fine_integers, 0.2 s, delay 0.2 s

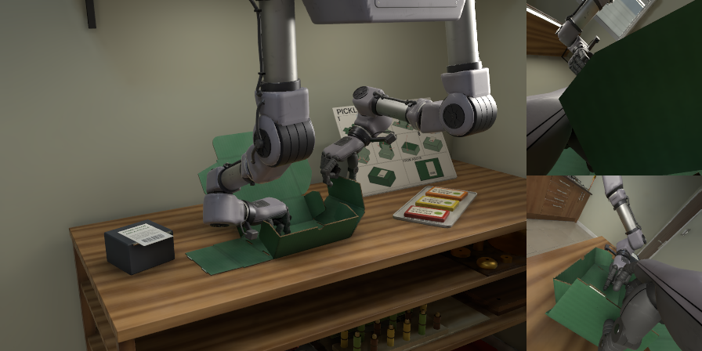R 279 -131 114, 1 21 -98, 2 98 21, 30, tips 16 16 109, 24 77 110, 5 44 74, -11 40 66, -27 37 60. L 298 21 12, 17 -53 -83, 1 84 -54, 0, tips 21 -44 80, 21 -50 125, 5 -43 74, -11 -40 66, -27 -37 60. Base. Camera -748 745 525, 81 -52 -27, -54 -84 -3
27940,-13148,11351,337,31151,3342,2960,1577,1554,10865,2362,7676,11009,500,4353,7427,-1133,4036,6600,-2700,3744,5963,29752,2138,1238,-548,28571,-8312,0,2109,-4387,8027,2062,-4973,12530,500,-4335,7422,-1128,-3980,6609,-2693,-3712,5995,0,0,0

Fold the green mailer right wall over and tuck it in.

28028,-7552,12500,344,30901,5070,2884,1607,1591,10851,2323,7684,11003,500,4354,7392,-1137,4053,6590,-2702,3743,5971,29483,2182,562,-553,28612,-8157,0,2109,-4397,7991,2071,-5082,12469,500,-4385,7386,-1111,-3982,6601,-2686,-3728,6030,2,0,1
